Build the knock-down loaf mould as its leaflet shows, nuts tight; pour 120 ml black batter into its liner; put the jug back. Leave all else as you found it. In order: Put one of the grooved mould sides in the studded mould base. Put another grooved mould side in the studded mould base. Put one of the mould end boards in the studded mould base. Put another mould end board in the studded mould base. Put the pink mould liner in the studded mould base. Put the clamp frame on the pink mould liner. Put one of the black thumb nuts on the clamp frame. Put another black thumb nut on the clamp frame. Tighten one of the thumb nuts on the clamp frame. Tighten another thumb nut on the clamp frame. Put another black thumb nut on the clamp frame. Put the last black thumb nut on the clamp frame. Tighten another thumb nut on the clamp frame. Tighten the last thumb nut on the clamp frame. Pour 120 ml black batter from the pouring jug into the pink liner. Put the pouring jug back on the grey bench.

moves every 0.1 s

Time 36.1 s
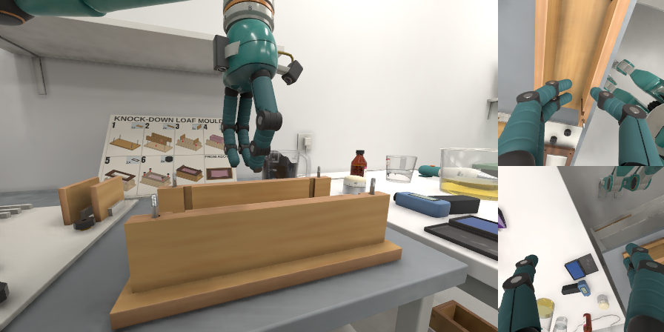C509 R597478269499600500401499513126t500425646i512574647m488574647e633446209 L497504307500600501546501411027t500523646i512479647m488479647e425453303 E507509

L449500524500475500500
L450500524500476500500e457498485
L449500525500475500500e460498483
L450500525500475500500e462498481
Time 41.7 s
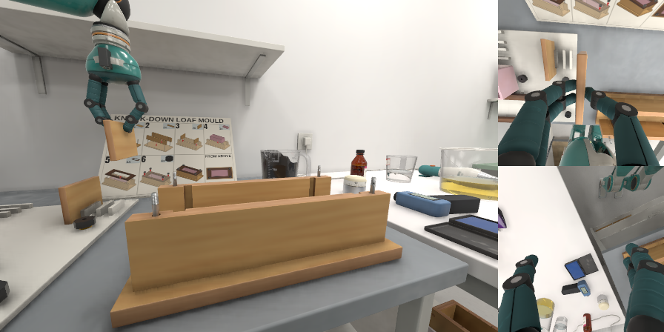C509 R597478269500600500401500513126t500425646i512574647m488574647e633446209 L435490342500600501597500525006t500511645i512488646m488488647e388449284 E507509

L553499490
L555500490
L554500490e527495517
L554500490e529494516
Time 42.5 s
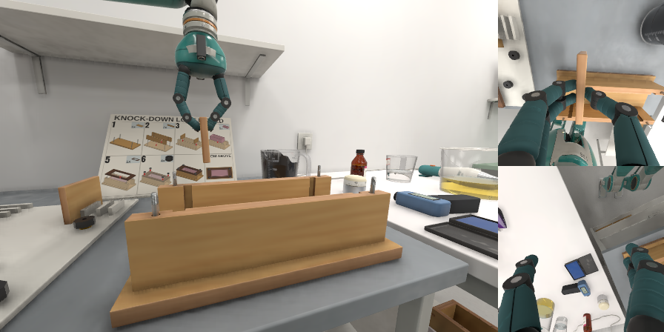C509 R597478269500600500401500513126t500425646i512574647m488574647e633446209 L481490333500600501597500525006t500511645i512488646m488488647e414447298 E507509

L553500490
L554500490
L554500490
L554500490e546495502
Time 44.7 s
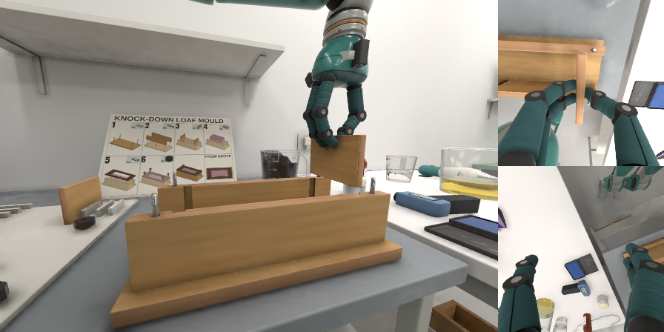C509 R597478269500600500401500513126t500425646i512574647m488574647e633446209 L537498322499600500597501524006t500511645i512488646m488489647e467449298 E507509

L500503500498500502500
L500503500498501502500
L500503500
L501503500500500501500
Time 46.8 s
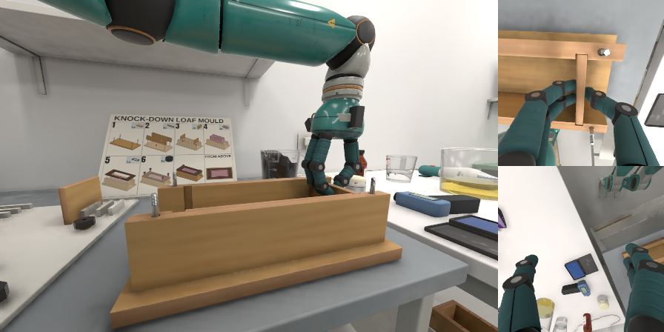C509 R597478269500600500401500513126t500425646i512574647m488574647e633446209 L537519322495600497597505524006t500511645i512488646m488489646e468460300 E507509

L500501500
hold
Lt500484492i500514494m500516493
Lt500494498i500505498m500506498
Lt500501500i500499500m500499500
Lt500502500i500498500m500498500
Lt500503500i500497500m500497500
Lt500504500i500496500m500496500
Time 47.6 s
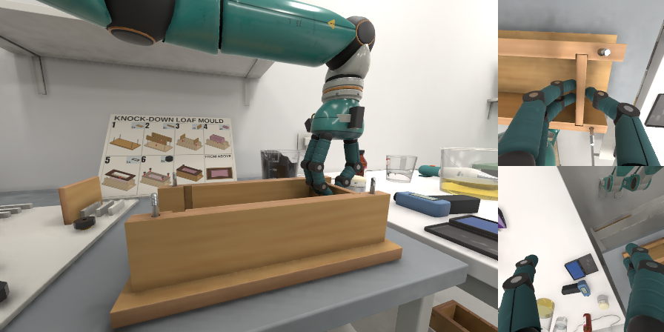C509 R597478269500600500401500513126t500425646i512574647m488574647e633446209 L537519322495600497597505524011t500514645i512486646m488486647e468460300 E507509

Lt500508500i500493500m500493500
Lt500506500
Lt500504500
hold
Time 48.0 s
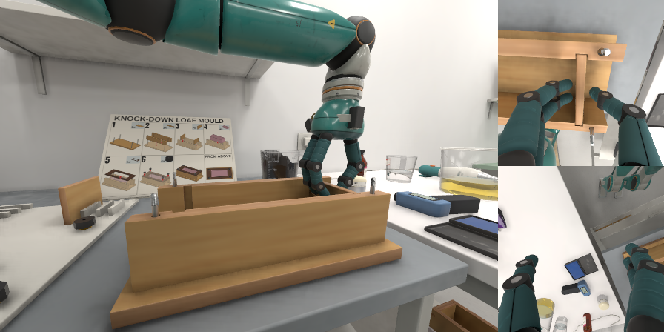C509 R597478269500600500401500513126t500425646i512574647m488574647e633446209 L537520322495600497597505524025t500521645i512479646m488480647e468460300 E507509

L500497500
L500482500
L499466500
L492463501
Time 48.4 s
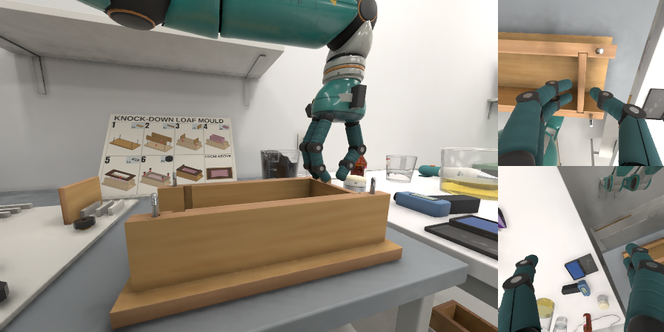C509 R597478269500600500401500513126t500425646i512574647m488574647e633446209 L536510322495600498597505524026t500522645i512479646m488479647e468456300 E507509

L482470502
L468483505
L455493507500500499500
L448499508
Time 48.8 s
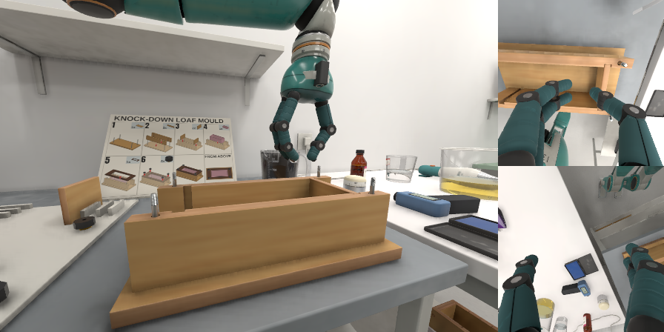C509 R597478269499600500401499513126t500425646i512574647m488574647e633446209 L521504324496600498597504524026t500522645i512479646m488479647e455452302 E507509

L447500507
L446500507
L447501507500500500500
L446501508
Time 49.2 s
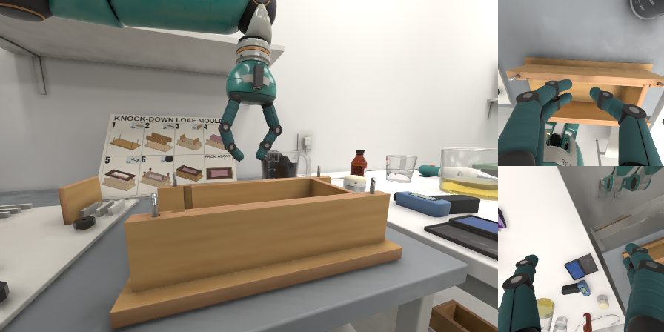C509 R597478269499600500401499513126t500425646i512574647m488574647e633446209 L498504328497600499597503524026t500522645i512479646m488479647e432452304 E507509

L447500508e454498491
L447500508500499500500e455497488
L447500507
L447500507500500500500
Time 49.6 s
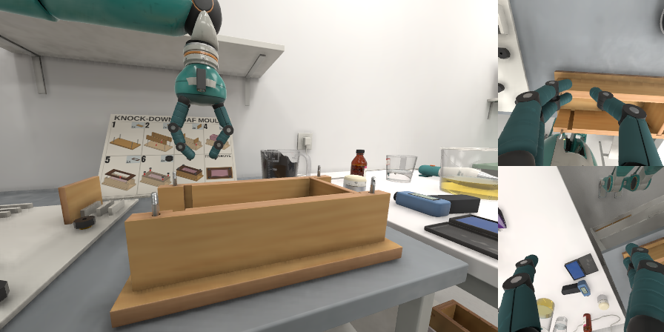C509 R597478269500600500401499513126t500425646i512574647m488574647e633446209 L475503331498600500597503524026t500522645i512479646m488479647e412451299 E507509

L446500508
L446500508500500499500
L447500508
L447500508
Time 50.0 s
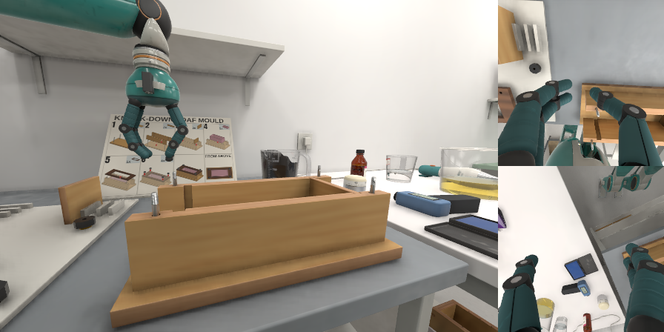C509 R597478269500600500401499513126t500425646i512574647m488574647e633446209 L452503335499600500597501524026t500522645i512479646m488479647e395452290 E507509

L447500508
L447500508501500500500e475498478
L446500508e477498478
L446500507e480498479
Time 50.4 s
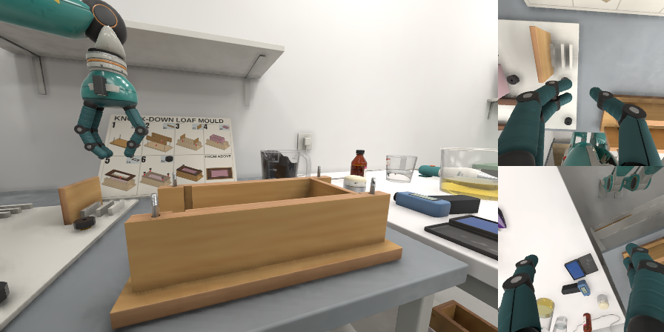C509 R597478269500600500401499513126t500425646i512574647m488574647e633446209 L429504339499600501597501524026t500522645i512479646m488479647e384452281 E507509

L448502507500499500500
L451501508
L456506507500500500500
L472513504
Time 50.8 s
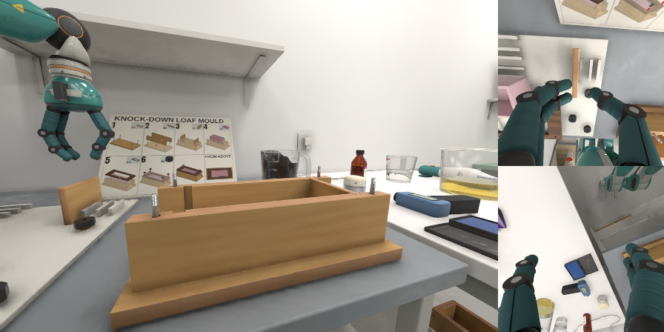C509 R597478269500600500401500513126t500425646i512574647m488574647e633446209 L409506342500600501597500525026t500522645i512479646m488479647e378453274 E507509

L488520501
L497516501
L499508501
L500503500
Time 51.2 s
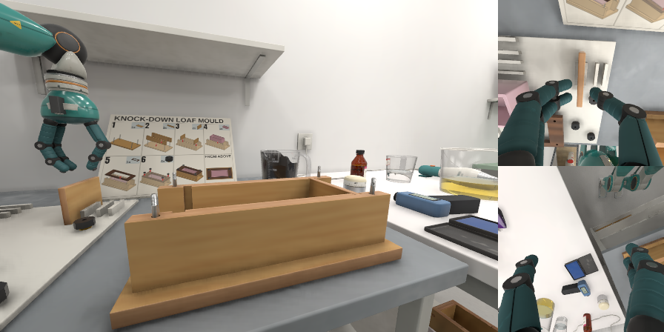C509 R597478269500600500401500513126t500425646i512574647m488574647e633446209 L407511342500600501597500525026t500522645i512479646m488479647e377455273 E507509

hold
hold
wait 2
L500512499
L500524499
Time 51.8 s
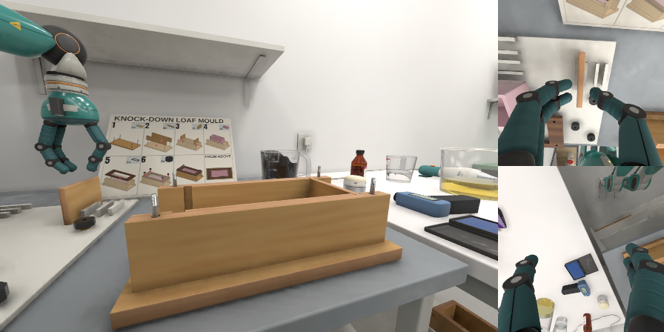C509 R597478269500600500401500513126t500425646i512574647m488574647e633446209 L407513342499600501597500525026t500522645i512479646m488479647e376456273 E507509

L500526499
L500521499
L500512499
L500504500501500499500
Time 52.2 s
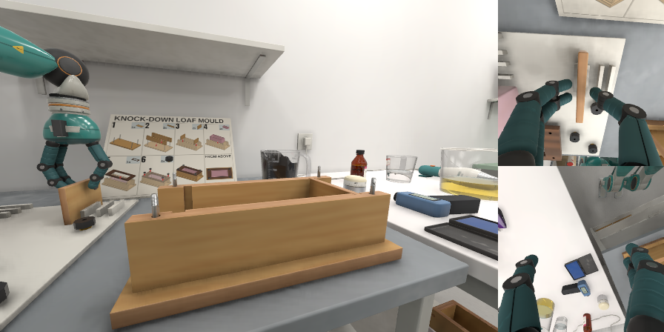C509 R597478269500600500401500513126t500425646i512574647m488574647e633446209 L407522342499600501597500525026t500522645i512479646m488479647e376458273 E507509

hold
Lt500496500i500504500m500505500
Lt500495500i500505500m500506500
Lt500495500
